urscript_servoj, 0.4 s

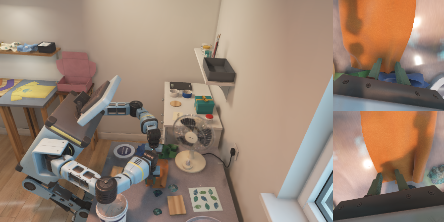R joints 123 33 -91 93 -91 83 -35, 565 -142 15, 1 7 -100, 100 9 2, 35. L joints 123 18 -92 84 -91 84 -32, 567 50 14, 0 -5 -100, -99 13 -1, 36. Torso joints 266. Base. Camera 631 -1145 1129, 0 86 -52, 100 3 6
servoj([2.1458, 0.5739, -1.5947, 1.6172, -1.5878, 1.4550, -0.6154]) # right
rq_move(173) # right
servoj([2.1553, 0.3186, -1.6079, 1.4616, -1.5832, 1.4708, -0.5537]) # left
rq_move(171) # left
set_torso([0.266])
set_base([0.000, 0.000, 0.0000])

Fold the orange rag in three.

servoj([2.1415, 0.5684, -1.5989, 1.6094, -1.5899, 1.4551, -0.6170]) # right
rq_move(183) # right
servoj([2.1502, 0.3163, -1.6111, 1.4559, -1.5803, 1.4732, -0.5576]) # left
rq_move(184) # left
set_base([0.000, 0.000, 0.0001])
